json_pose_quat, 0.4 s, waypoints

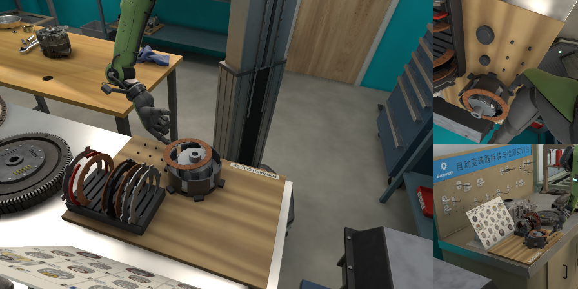R 41 -463 116, 95 32 3, 2 3 -100, 71, tips 15 -12 123, 15 105 124, 6 43 76, -10 40 66. Base. Camera 606 -745 617, -58 48 -66, 59 81 7
{"arm": {"position": [0.041, -0.463, 0.116], "rotation": [0.585, -0.563, 0.412, -0.413], "gripper": 0.071, "thumb": [0.015, -0.012, 0.123], "index": [0.015, 0.105, 0.124], "middle": [0.006, 0.043, 0.076], "ring": [-0.010, 0.040, 0.066]}, "base": [0.000, 0.000, 0.000]}

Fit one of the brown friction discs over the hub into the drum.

{"arm": {"position": [0.041, -0.469, 0.112], "rotation": [0.586, -0.549, 0.414, -0.429], "gripper": 0.062, "thumb": [0.015, -0.002, 0.124], "index": [0.015, 0.095, 0.125], "middle": [0.006, 0.043, 0.074], "ring": [-0.010, 0.041, 0.065]}}
